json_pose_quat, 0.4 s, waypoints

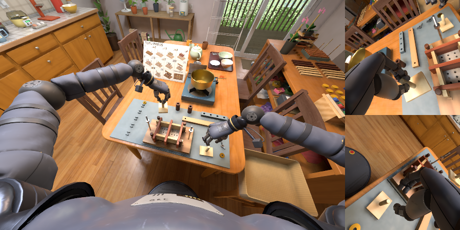R 374 -176 153, 0 0 -100, -18 98 0, 30, tips 14 24 124, 24 70 125, 7 69 125, -10 40 66, -22 40 59. L 571 100 219, 1 1 -100, -14 99 1, 4, tips 14 -36 124, 24 -53 126, 6 -57 125, -10 -43 56, -22 -42 51. Base. Camera 124 6 700, 59 5 -81, 8 -100 0
{"right": {"position": [0.374, -0.176, 0.153], "rotation": [0.001, -0.089, 0.996, 0.000], "gripper": 0.030, "thumb": [0.014, 0.024, 0.124], "index": [0.024, 0.070, 0.125], "middle": [0.007, 0.069, 0.125], "ring": [-0.010, 0.040, 0.066], "little": [-0.022, 0.040, 0.059]}, "left": {"position": [0.571, 0.100, 0.219], "rotation": [0.006, -0.070, 0.998, 0.004], "gripper": 0.004, "thumb": [0.014, -0.036, 0.124], "index": [0.024, -0.053, 0.126], "middle": [0.006, -0.057, 0.125], "ring": [-0.010, -0.043, 0.056], "little": [-0.022, -0.042, 0.051]}, "base": [0.000, 0.000, 0.000]}

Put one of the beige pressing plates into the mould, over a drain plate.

{"right": {"little": [-0.021, 0.040, 0.059]}, "left": {"position": [0.480, 0.092, 0.215], "rotation": [0.001, 0.058, 0.998, 0.004], "gripper": 0.000, "thumb": [0.017, -0.056, 0.117], "index": [0.021, -0.042, 0.121], "middle": [0.006, -0.047, 0.120], "little": [-0.021, -0.042, 0.051]}}
